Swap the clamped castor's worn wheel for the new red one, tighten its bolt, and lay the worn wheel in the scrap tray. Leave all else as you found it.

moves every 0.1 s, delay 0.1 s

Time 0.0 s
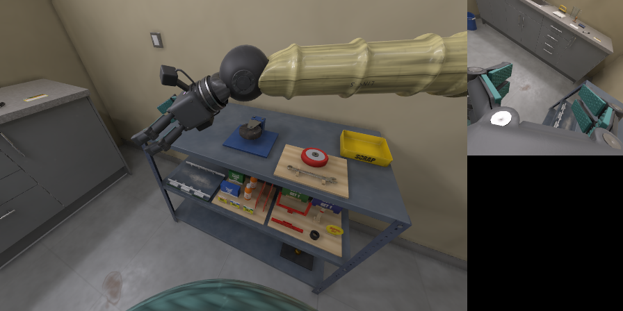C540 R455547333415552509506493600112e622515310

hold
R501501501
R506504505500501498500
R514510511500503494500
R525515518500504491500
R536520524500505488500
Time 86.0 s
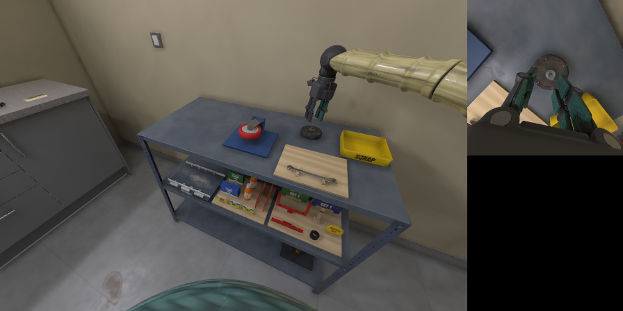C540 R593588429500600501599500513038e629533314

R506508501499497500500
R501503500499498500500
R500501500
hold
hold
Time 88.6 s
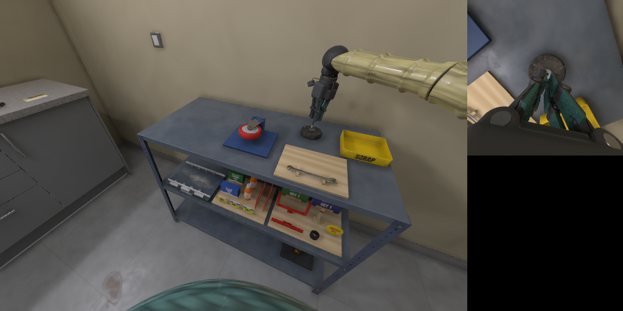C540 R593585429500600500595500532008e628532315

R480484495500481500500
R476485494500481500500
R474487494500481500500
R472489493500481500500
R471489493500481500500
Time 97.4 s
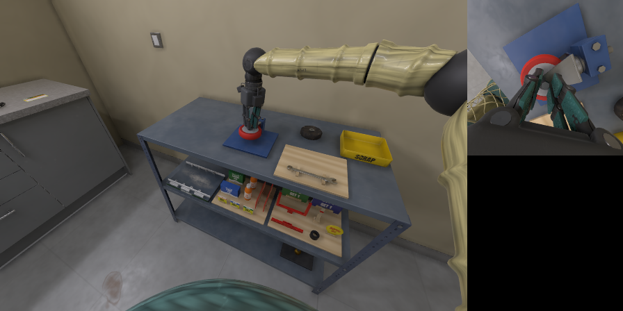C540 R517586411500600500584500554020e602523326

R499501500500448500500
R499500500500448500500
R500500500500447500500
R500500500500447500500
R499500500500448500500
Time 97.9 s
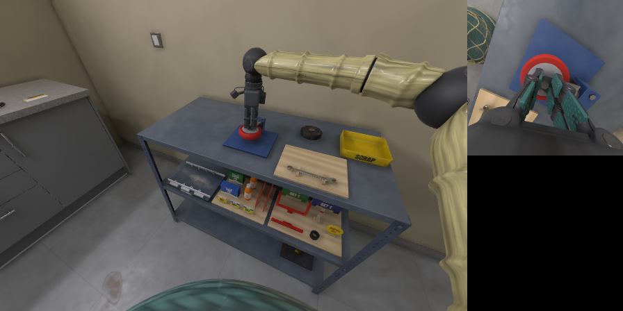C540 R517586411500600500500500600020e605532329

R499500500500448500500
R500500499500448500500
R500500500500448500500
R500500500500448500500e502515504
R499500500500448500500
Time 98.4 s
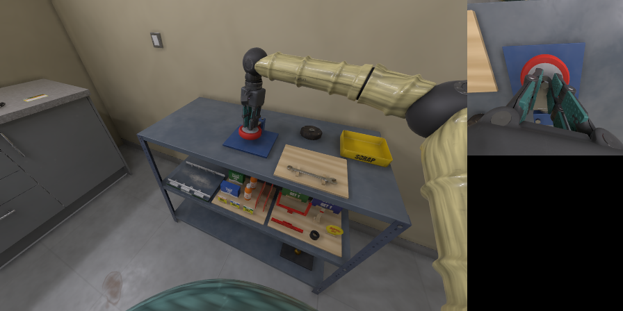C540 R517586411500600500422500563020e606537330

R500500500500453500500
R500499499500462500500
R500500500500476500500
hold
R499500500500498500500
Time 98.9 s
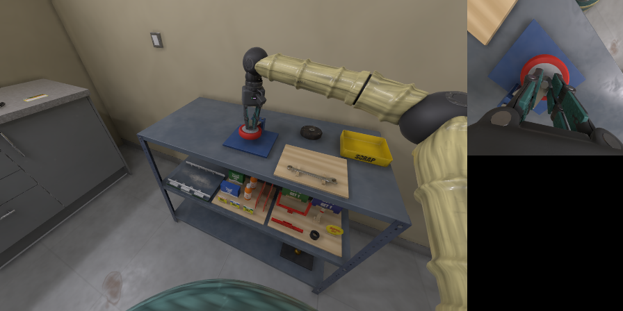C540 R517586411500600500400500490020e606542331

R499500499500500500480
hold
hold
R499499500
hold
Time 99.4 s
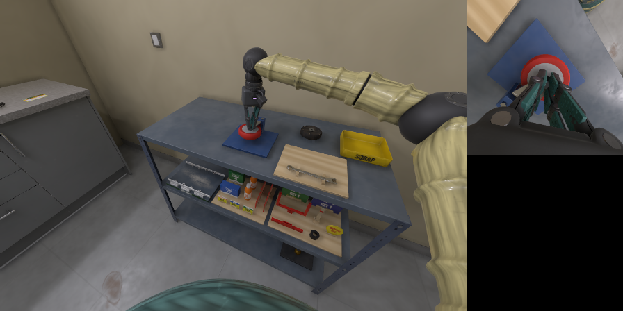C540 R517586411500600500400500490008e606542331

hold
R499499500500522500500e497480495
R499499500500544500500
R499499500500552499500
R499499500500553499500
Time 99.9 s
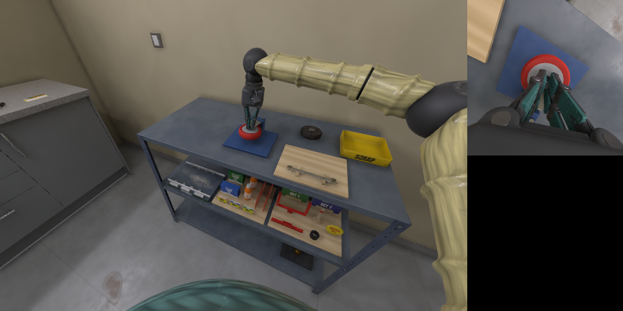C540 R517586411500600500405500532008e606536330

R499499500500553500500
R499499500500552500500
R499499500500552500500
R499499500500552500500
R499499500500553499500
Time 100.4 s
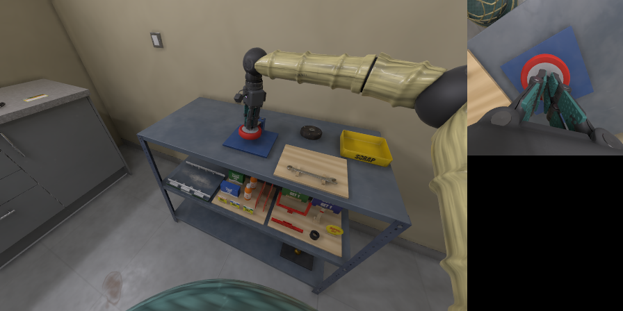C540 R517586411500600500475500597008e604529328

R499499500500553500500
R499499500500552500500
R500499500500552499500
R500499500500552500500e490480494
R500499500500552500500
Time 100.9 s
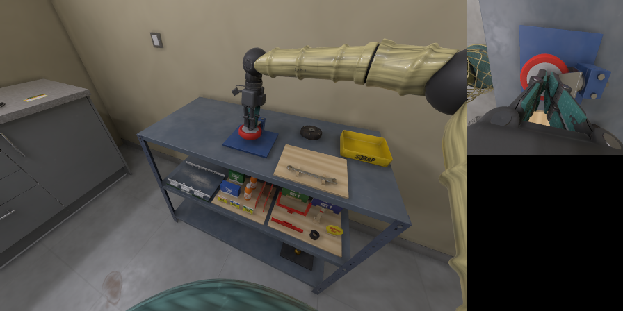C540 R517586411499600500574500567008e600518324

R500499500500553499500
R500499500500554499500
R500499500500553499500
R500499500500550499500
R500499500500547500500e491489497
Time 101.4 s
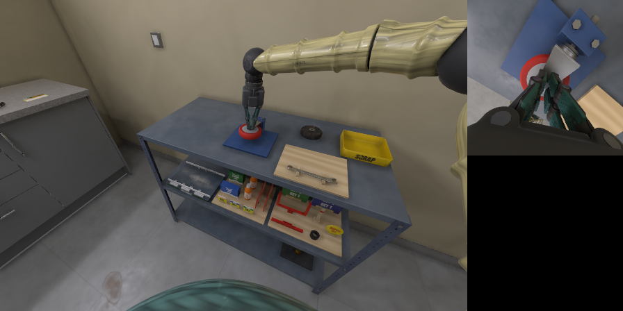C540 R517586411500600500599500483008e595509321

R500499500500549500500
R500499500500553500500
R500499500499555499500
R500499500499555499500
R501499500500555499500
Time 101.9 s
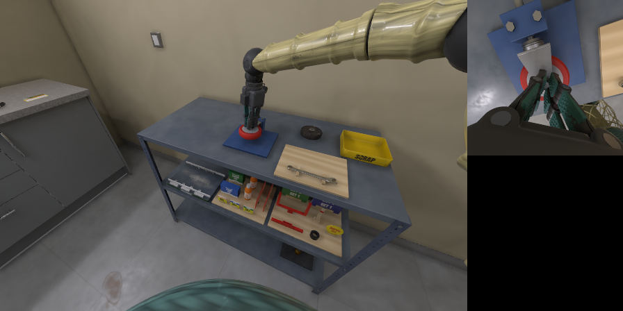C540 R517586411500600500541500409008e588501318

R501499500500553499500
R501499500500537499500
R501499500500518499512
R501499500500506499500
hold
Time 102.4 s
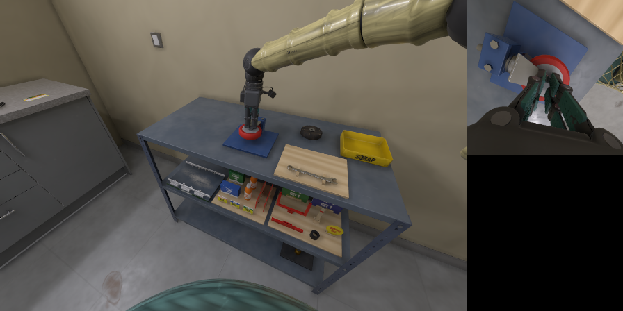C540 R517586411500600500475500403019e579493314

R499500500500500500500
R499500500500498500500
R500500500500479500500
R500500500500457500500
R500500500500447500500
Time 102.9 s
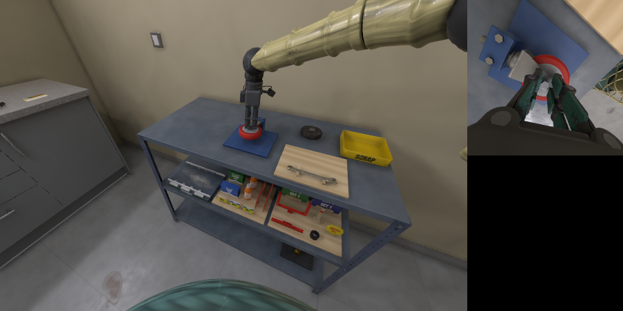C540 R517586411500600500507500400020e583497316

R500500500500445500500
R499500499500445500500
R500500500500445500500
R500500500500445501500
R499500500499445501500
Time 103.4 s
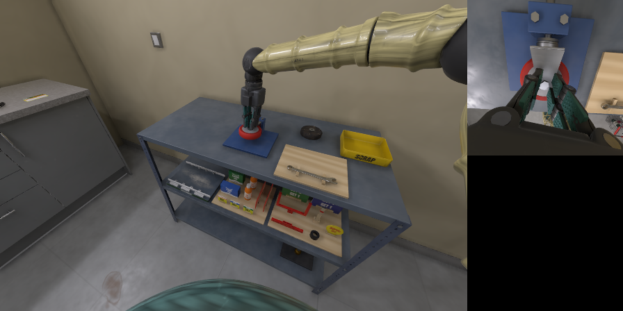C540 R517586411500600500590500456020e594508321

R499501499500445500500
R499501500500446500500e510516506
R500500500500447500500
R499500500500447500500
R499500500500447500500
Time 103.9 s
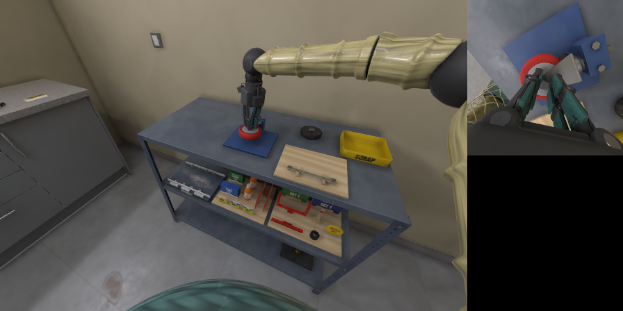C540 R517586411500600500584500554020e600518324

R500500500500448500500
R500500499500448500500
R500500500500448500500
R499500500500448500500
R499500500500448500500
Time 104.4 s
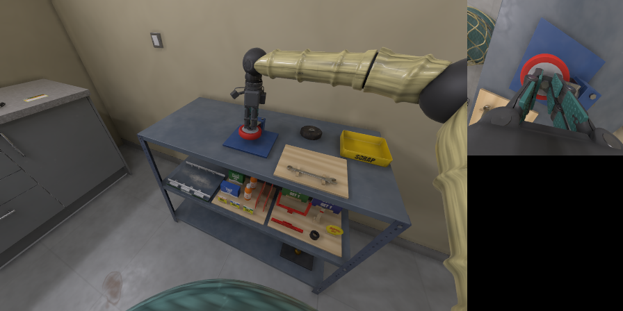C540 R517586411500600500501500600020e603527327

R499500500500447500500
R500500500500447500500
R500500499500448500500
R500500500500448500500
R500500500500448500500
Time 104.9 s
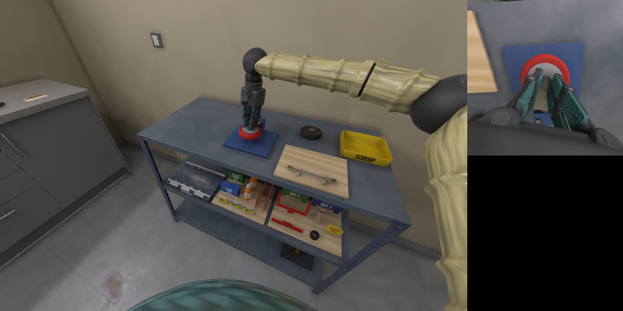C540 R517586410500600500423500564020e605533329

R499500500500448500500
R500500500500451500500
R500500500500459500500
R500500500500470500500
R499499499500484500500
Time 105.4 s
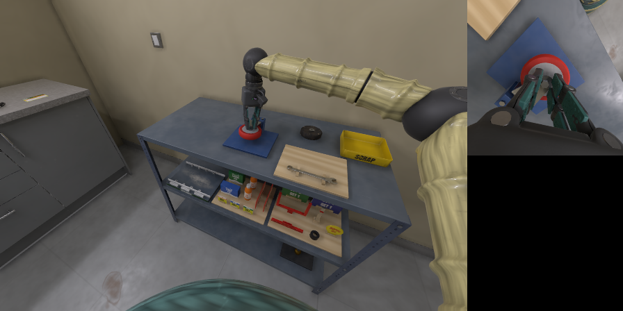C540 R517586411500600500403500477020e606540331

hold
R500500500
R500500500500500499480
R500500500
hold
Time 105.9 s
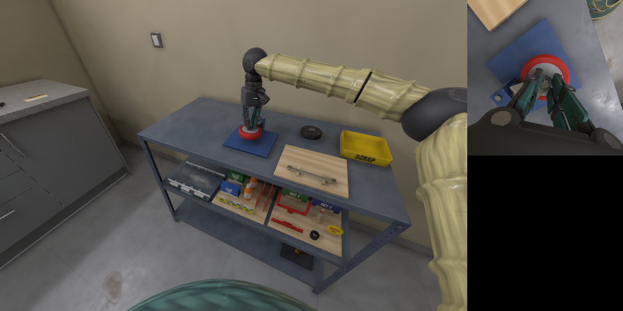C540 R517586410500600500404500473014e606540331

hold
hold
hold
R499500500500523501500
R499500500500545500500
R499500500500552500500
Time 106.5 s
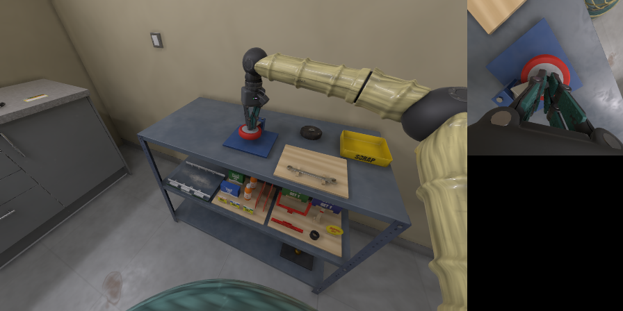C540 R517586411500600500401500486008e606539331

R499500500500552500500
R499500500500552500500
R499500500500552500500
R499500500500552500500e497490497
R499500500500552500500
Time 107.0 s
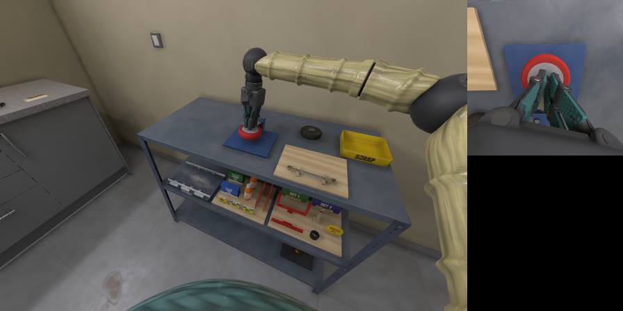C540 R517586411500600500442500581008e604531328

R499500500500552500500
R499500500500553500500
R499500500500553500500
R499500500500552500500
R499500500500552500500
